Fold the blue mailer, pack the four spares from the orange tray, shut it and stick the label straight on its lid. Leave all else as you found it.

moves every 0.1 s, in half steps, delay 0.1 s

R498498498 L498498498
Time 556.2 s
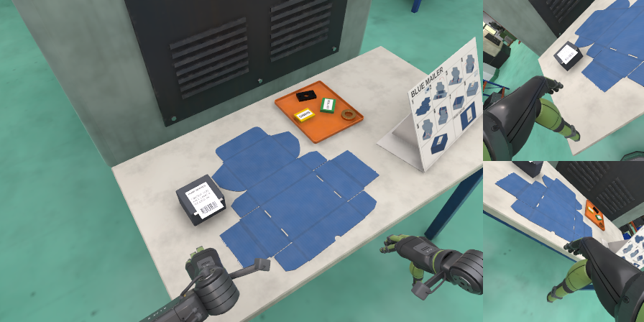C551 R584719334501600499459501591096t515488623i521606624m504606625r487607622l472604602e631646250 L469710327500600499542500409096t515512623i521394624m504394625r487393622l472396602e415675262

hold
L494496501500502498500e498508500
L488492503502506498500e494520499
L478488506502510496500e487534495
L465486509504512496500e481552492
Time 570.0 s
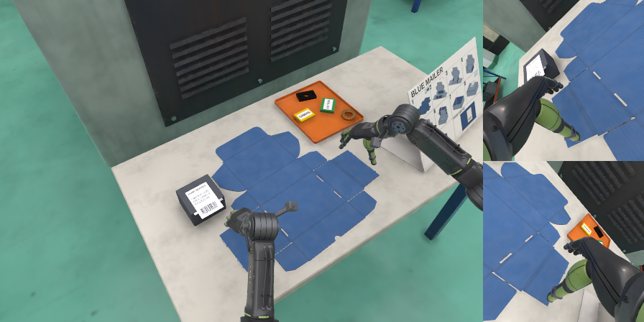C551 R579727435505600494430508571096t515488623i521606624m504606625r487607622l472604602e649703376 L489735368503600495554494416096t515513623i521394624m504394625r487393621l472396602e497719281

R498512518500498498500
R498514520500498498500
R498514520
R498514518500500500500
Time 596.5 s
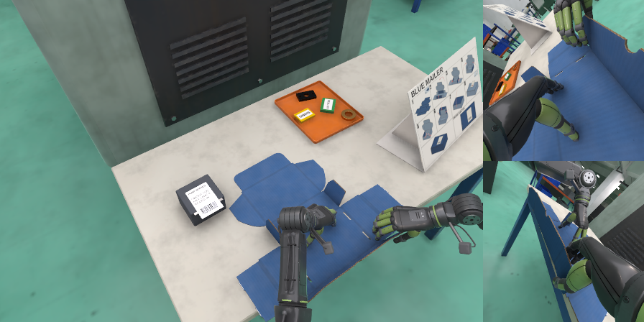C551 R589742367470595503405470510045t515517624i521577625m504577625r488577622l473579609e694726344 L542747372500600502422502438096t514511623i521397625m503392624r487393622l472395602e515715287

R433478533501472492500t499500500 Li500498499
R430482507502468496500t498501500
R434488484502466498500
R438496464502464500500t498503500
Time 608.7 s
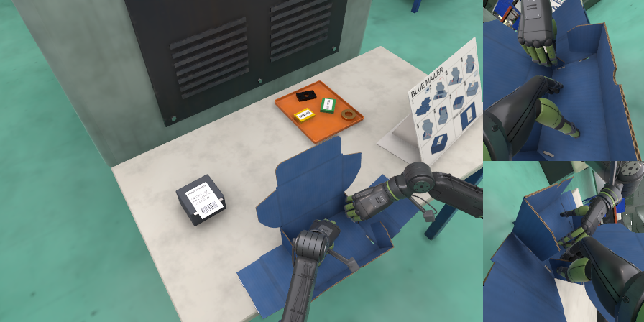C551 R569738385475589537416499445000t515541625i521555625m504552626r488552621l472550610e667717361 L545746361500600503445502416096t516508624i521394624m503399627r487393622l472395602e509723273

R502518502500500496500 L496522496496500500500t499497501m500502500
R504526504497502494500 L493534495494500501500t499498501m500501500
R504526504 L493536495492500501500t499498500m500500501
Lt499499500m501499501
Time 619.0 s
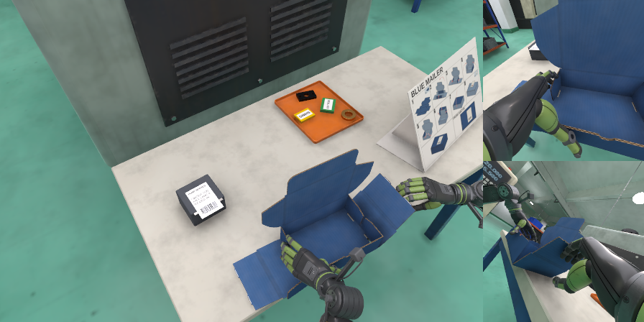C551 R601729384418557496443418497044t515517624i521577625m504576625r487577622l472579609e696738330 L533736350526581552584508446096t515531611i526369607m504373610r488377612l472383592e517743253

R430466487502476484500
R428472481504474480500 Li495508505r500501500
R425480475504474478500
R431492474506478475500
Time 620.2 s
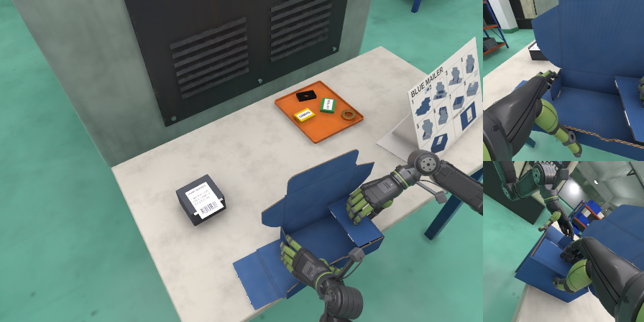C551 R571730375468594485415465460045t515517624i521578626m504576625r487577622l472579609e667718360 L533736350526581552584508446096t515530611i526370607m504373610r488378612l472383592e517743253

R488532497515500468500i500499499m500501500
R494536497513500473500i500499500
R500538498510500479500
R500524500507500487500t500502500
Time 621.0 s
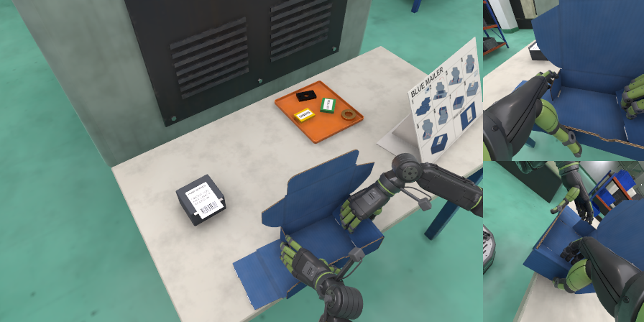C551 R570739375493600496410492457045t515517624i521578626m504578625r488576622l472577609e660713363 L533736350526581552584508446096t515530611i526370607m504373610r488378612l472383592e517743253

R500502500502500496500t500508499m500498500r500499500
R502502502505500489500i500495499l500496500
R502502500507500485500m500498500r500499500
R502502500507500485500t500507499i500494500m500497499l500498500
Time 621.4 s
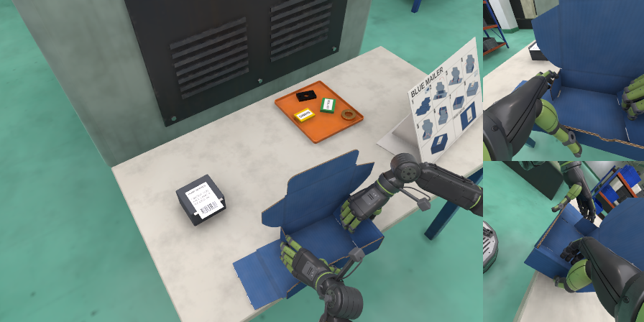C551 R571739375498600499410498457040t515521624i521576625m504577625r488575622l472575609e659712364 L533736350526581552584508446096t515530611i526370607m504373610r488378612l472383592e517743253

R502502500507500487500t500507499i500494500m500496499
R502502502507500487500t501508499i500493499m500496499r500498500l500498500
R502502502507500485500t501509499i500493499l500498500
R502500500505500487500t501509498i500492499m500497500l500498500
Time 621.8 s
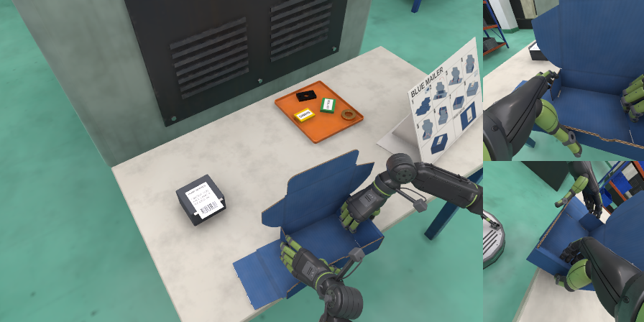C551 R572740376508600504410509457032t515526624i521573625m504573624r487573622l472573609e657710365 L533736350526581552584508446096t515530611i526370607m504373610r488378612l472383592e517743253

R502498500502500498500t501509498i500491499m500496500r500498500l500497500
R504496502497500508500t501510498i500491499
R506494501493500515500t501511497i499491498m500496499r500498500l500497500
R504492502493500515500t501512497i499491498m500496500r500498500l500497500
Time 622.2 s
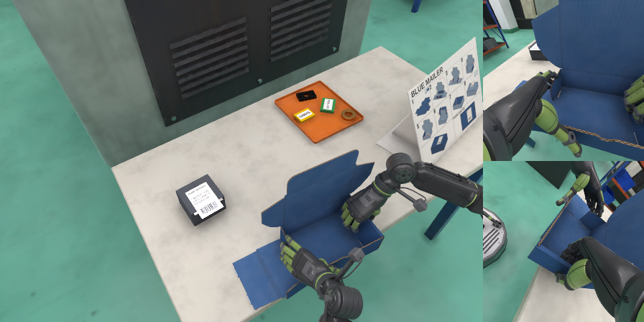C551 R573740376508600503410509457023t516530623i521568625m504569624r488571622l472570609e656709365 L533736350526581552584508446096t515530611i526370607m504373610r488378612l472383592e517743253

R504492502493500515500t501513496i499490497m500496499r500498499
R506492501491500515500t501513496i500489497m500496499r500497499
R506494503491500515500t501514496i500488497m500495499l501498500
R506494503493500515500t502514496m500495499
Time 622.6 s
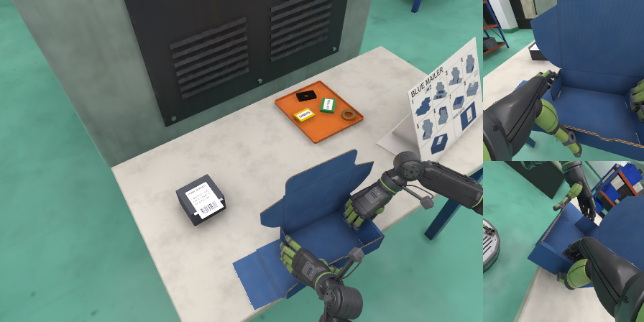C551 R573739376497600497410496457019t515533622i521567625m504568624r488568621l472567609e661712364 L533736350526581552584508446096t515530611i526370607m504373610r488378612l472383592e517743253

Rt502515495i500487496m500494498r500499500
Rt502516495i500485496m500492498l500499500
Rt502517494i499484495m501492497r500498500
Rt502518494i499483495m501492497l500499500
Rt502520493i499483495m501491497r500498500l500498500
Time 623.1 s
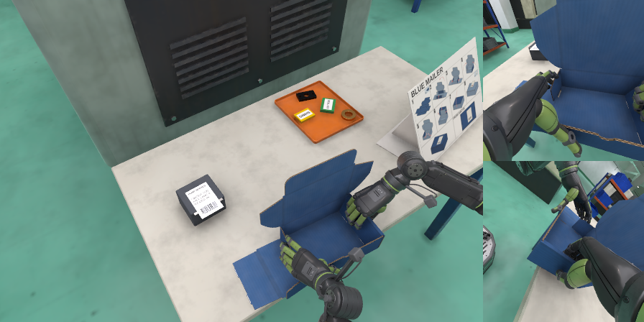C551 R574738377491600496410490457018t515534623i521567625m504567625r488568621l473565609e663713363 L533736350526581552584508446096t515530611i526370607m504373610r488378612l472383592e517743253

hold
Rt503522492i500481494m500490497r500497500
R502496500498500504500t503524490i500480493m500490496l500498500
R502496502497500506500
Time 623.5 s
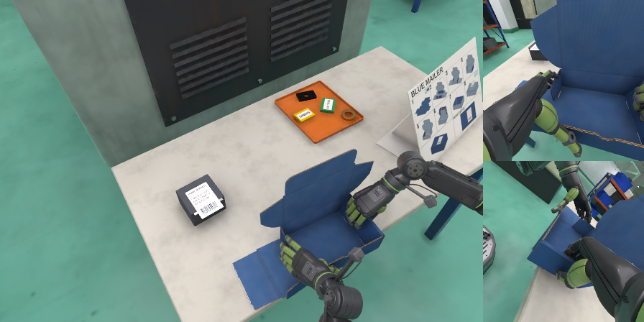C551 R574738376492600495410490457017t515534623i521566625m504567625r487567621l472564609e663713363 L533736350526581552584508446096t515530611i526370607m504373610r488378612l472383592e517743253

R504496502495500509500t503526489i499480493m500489496r500496499l500498499
R504494502497500508500t503527489i498480493l500497499
R502496500499500506500t503527488i498480492m500490496r500496499
Rt503527487i499480492m500490496l501498500
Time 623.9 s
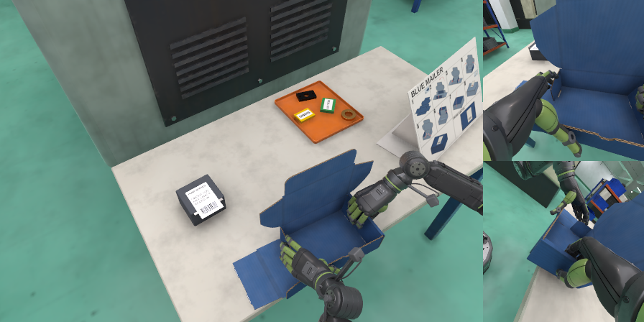C551 R574738377486599493411485457011t516536623i521563625m504563624r487564621l472563609e665715362 L533736350526581552584508446096t515530611i526370607m504373610r488378612l472383592e517743253

hold
Rt503523490i500485494r501498500l501497500
hold
R498498498498500502500
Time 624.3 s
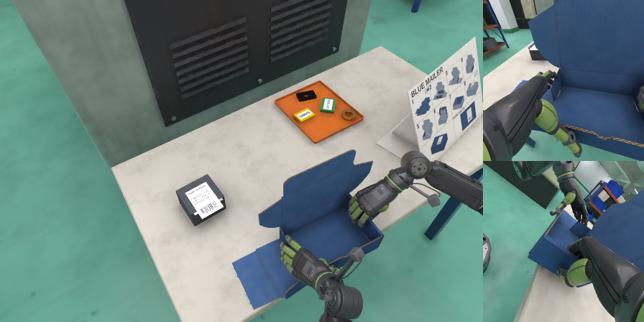C551 R574738377485599493411484457004t516540622i522559624m504560623r488561620l473562609e665715362 L533736350526581552584508446096t515530611i526370607m504373610r488378612l472383592e517743253

R498496498496500504500t503523489r500498500l500497499
hold
R498496500498502504500
Rr500497499
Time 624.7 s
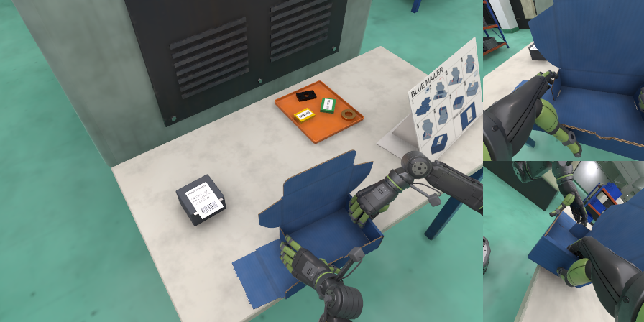C551 R574738377483598491412481457004t516540622i521559624m504559623r488560621l473562609e665715362 L533736350526581552584508446096t515530611i526370607m504373610r488378612l472383592e517743253

hold
R498498498
hold
R498498498500500500500t502519492i499488495m501495498
R494500499503500492500t501507497i499495498m500498499r500499500l500499500
R489502495508500481500t500499500i500501500m500501500r500501500l500501500
R489504493512502477500t500497500i500503500m499503500r500504500l500504500
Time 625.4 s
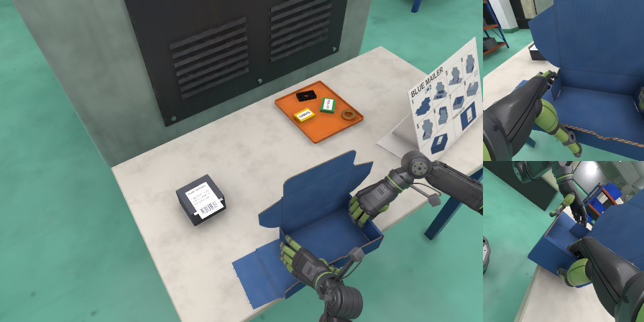C551 R574738377485599492411483457004t516540622i521559624m504559623r488560621l473561609e665715362 L533736350526581552584508446096t515530611i526370607m504373610r488378612l472383592e517743253

R489506493514502477500t500496500i501505500m500506500r500506500l500506500
R491510495510500481500t499487501i500512501m500511501r500511500l500510500
R494514497507500487500t499485501i500510501m500509502r500509501l500510500
R496516498505500489500t499486501
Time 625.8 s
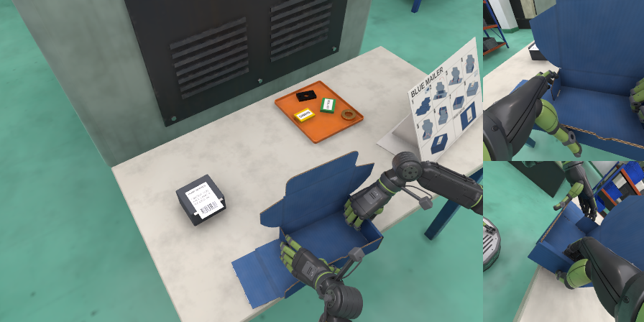C551 R573739376499600500410499457015t516533623i522563624m504564623r488564621l473566609e659711364 L533736350526581552584508446096t515530611i526370607m504373610r488378612l472383592e517743253

R496516496503500492500t500495501m500502501
R496516496503500492500m500501500r500501500
R498516496505500491500t500502500i500501500
R498510498
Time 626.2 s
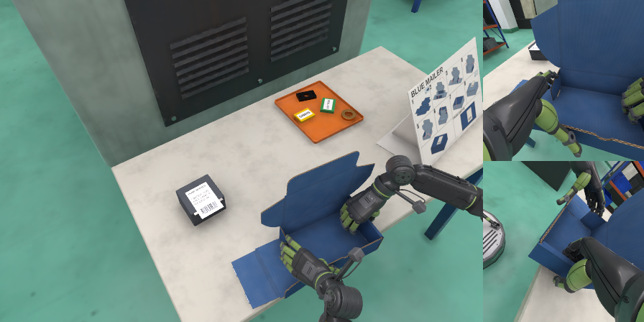C551 R572743376508600503410508457036t515520625i521571625m503571625r488572622l473575609e657711364 L533736350526581552584508446096t515530611i526370607m504373610r488378612l472383592e517743253

hold
hold
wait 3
R502498500
R504498500
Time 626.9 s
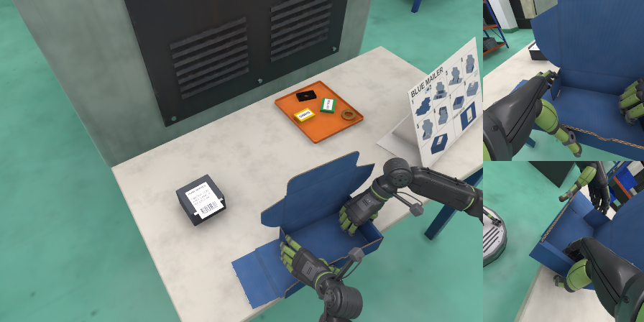C551 R572745376510599505410511457036t515521624i521572625m503572625r488573622l473575609e656711364 L533736350526581552584508446096t515530611i526370607m504373610r488378612l472383592e517743253

hold
R500498498
hold
Rt500505500i500497500m501496500r500495500l499495500
hold
R502498500i500497500m500496500r500495500l500495500
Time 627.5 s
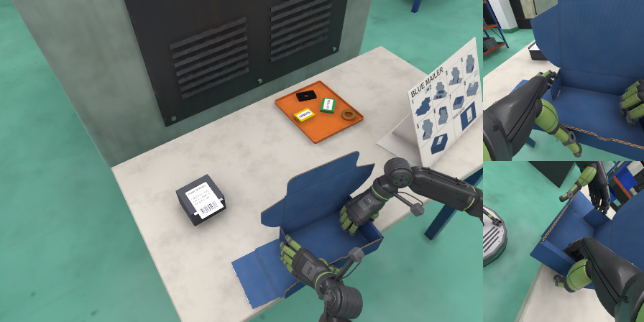C551 R572745376510599505410511457034t515522624i521572625m504571625r488572622l473574609e656711364 L533736350526581552584508446096t515530611i526370607m504373610r488378612l472383592e517743253

Rt500504500i500497500m500496500r500495500l500495500
R502498500t500504500i500497500m500496500r500495500l500495500
R502496500498500502500t500504500i500497500m500496500r500495500l500495500
R504494502497500506500t500504500i500497500m500496500r500495500l500495500
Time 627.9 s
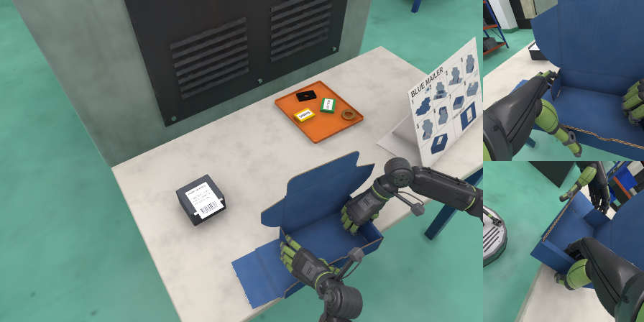C551 R573744376510599505410511457024t515528624i521567625m504565625r488565622l472567609e657711364 L533736350526581552584508446096t515530611i526370607m504373610r488378612l472383592e517743253

R504494502495500511500t500504500i500497500m500496500r500495500l500495500
R504494502495500511500t500504500i500497500m500496500r500495500l500495500
R504494502495500511500t500504500i500497500m500496500r500495500l500495500
R504492500495500511500t500504500i500497500m500496500r500495500l500495500
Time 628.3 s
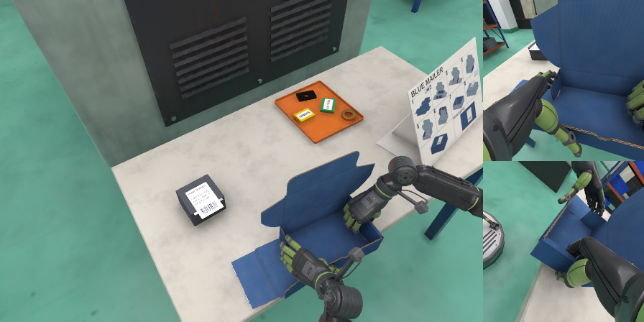C551 R573744376504600501410504457015t515532624i521564625m504561625r488559622l472561609e659713364 L533736350526581552584508446096t515530611i526370607m504373610r488378612l472383592e517743253

R504494500495500511500t500504500i500497500m500496500r500497500l500495500
R504494502495500511500t499500500i500502500m500495500r500500499l500495500e516502498
R504494502495500511500t500499500m500498500l500499500
R504494502497500508500t501513496i499495499m500498499r500497499l501501500
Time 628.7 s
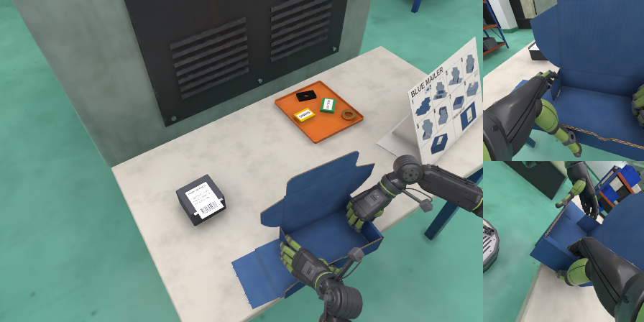C551 R574743376495600497410495457009t515535625i521561625m504557626r488557622l472556610e662714363 L533736350526581552584508446096t515530611i526370607m504373610r488378612l472383592e517743253

R504494502497502506500t503527489i499487496m500494496r500497499
R504494502497502506500t504536482i499481493m501490494r501495498l501499499
R502494502497500506500t504532483i499486494m501489494r501493497l500496498
R502494502497500506500i499486494m501488494l500495498
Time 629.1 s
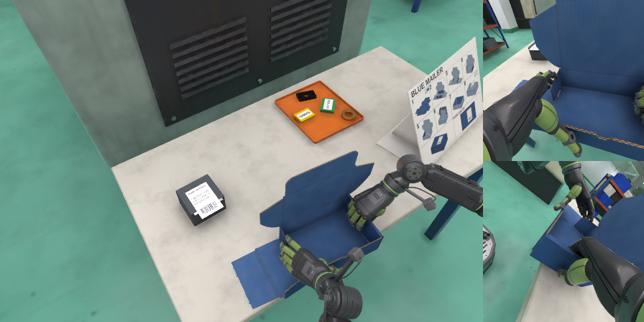C551 R574742376491599495410489457004t515538624i521558624m504557626r487557622l472558610e664715362 L533736350526581552584508446096t515530611i526370607m504373610r488378612l472383592e517743253

Rt504531484
Rl501495499
hold
hold
L513480485492504503500
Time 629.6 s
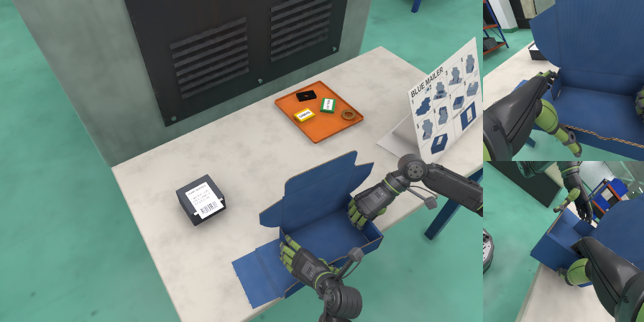C551 R574741377488599493411486456003t515539623i520558624m505557625r487557622l472558610e665715362 L533736350526581552584508446096t515530611i526370607m504373610r488378612l472383592e517743253

L523454472491510511500e482476526
L529454469494514519500t500498501i497505503m500501501e478472524
R500496496500500502500t502530485i500483493l500499500 L529472471492518525500t500497502i499502502r500500501l500500499
R493498495502492500500 L532484475493520529500t500502499i500502502m500503503r500504503l500505505
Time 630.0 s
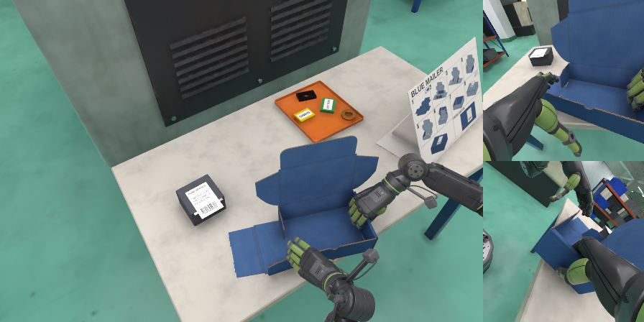C551 R574741377487599493411486457002t518540623i520560624m505556625r488553620l473554608e665715362 L537729345520586546578514439096t515529612i521377612m504373611r488378612l472383592e514739257

R488500497504482496500 L530486475493520531500t500496504i500509507m500511509r500512508l500512509
R486502503505474491500t500529485i500481492l500501500 L528488475493520531500t500493506i500510508r500513508l500511508
R485502509507470491500 L530490475493520531500t500491506i500511508m500511509r500512506l500510507
R485502511507468491500 L530490477493520531500t500494503i500512506m500512507r500512503l500509505
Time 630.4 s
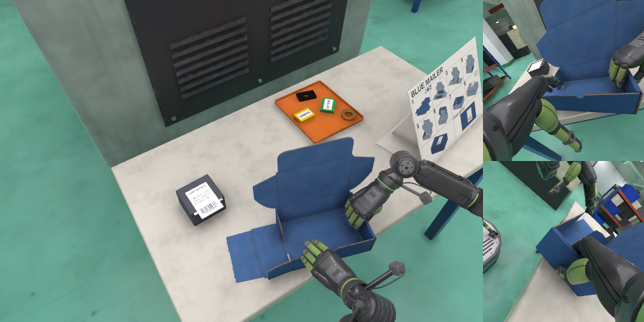C551 R572742378492599494418490444002t519540623i520560625m505555625r488551620l473554609e659714363 L543727340506592539563527427096t515523617i521386620m504383619r488390620l472394601e511736260

R489502511507472491500t498529485r500500501 L528490481494518525500t500495503i500515505m500512506r500511501l500507504
L515494491497510512500t500493504i500513503m500513503r500506500l500505503
Lt500492504i500509501m500512501r500505500
Rt497529485m500491495r500498499 L502498498500500500500t500488504i500505500m500510500r500504500
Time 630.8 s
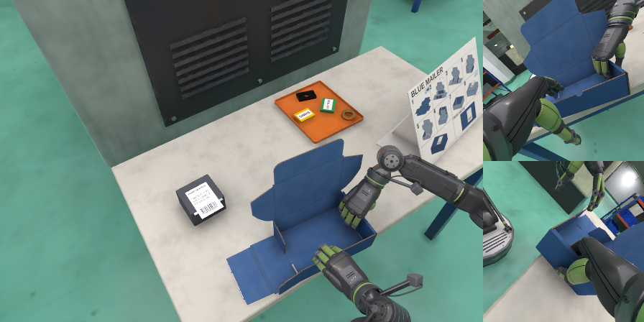C551 R570743380497600496427495432002t518540623i521560625m505555625r488552621l473555609e650710365 L547726337497593536551533421096t515517621i521401625m504396626r488401621l472402605e510733263

R500494498502498500500 L504496498t500488502m500504500l500501501
R500490500502496500500 L508492495500502504500t500491501m500502500
R496492504504488498500 L515490492499508510500t500495500
R493496511508478495500 L529490491498516520500t500491502i500505501m500503500
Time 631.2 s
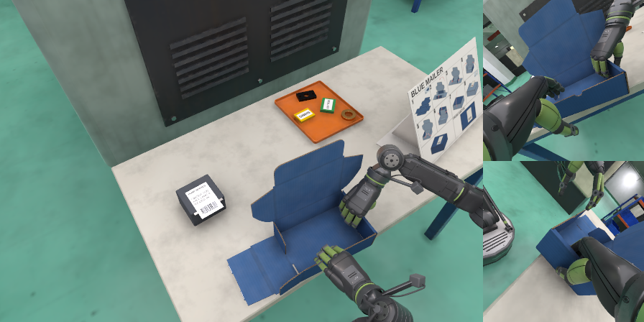C551 R570742380497600497428496430002t518540623i521560625m504555625r488551620l473555609e650710365 L548725337495593536550534420082t515503624i521406625m504405626r488405621l472404607e510733264

R491500509508476495500 L544490500498522522500t500478501i500512501m500507500
Rt496529485m501491496 L552494515500524518500t500500499i500499500m500500499
R500498500 L551496527501522510500
L543498528502516504500t500512499m500496500
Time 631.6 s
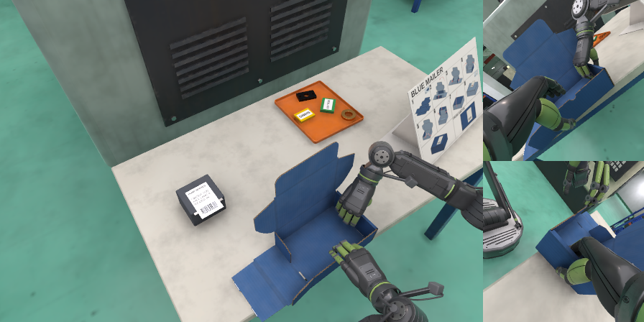C551 R569742382500600500438500422002t517540623i521559624m504555625r488551620l473555609e643707365 L557724339488592537531539413068t515492625i521411626m504408625r488405621l472404607e512730270

L537498527502512502500
L535498527502512500500
L533498527502512500500e510494519
L535498527502512500500e508492519
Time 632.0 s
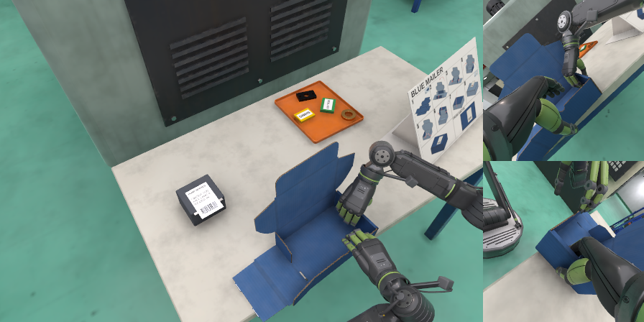C551 R569742382500600500437500422003t517540623i521559624m505555625r488551620l473555609e643706365 L565724345490592539522540411080t515501625i521406626m504406625r488405621l472404607e516730275

Rt495529485r501498499 L535498527504512500500
L535500527504512500500
L531500527502512500500
L533498527502512500500
